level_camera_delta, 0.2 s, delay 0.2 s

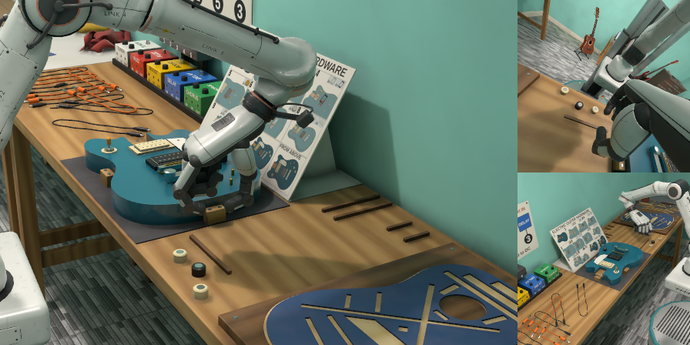R -63 642 1266, -4 100 -1, -94 -4 -34, 18, tips 24 39 155, 24 94 156, 9 62 106, -14 57 94, -31 55 85. Base. Camera 1520, 1 41 91, 100 -2 0

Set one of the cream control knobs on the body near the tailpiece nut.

R491519395499548502499t500501500i500500500m500500500r500500500l501500499 B500500500
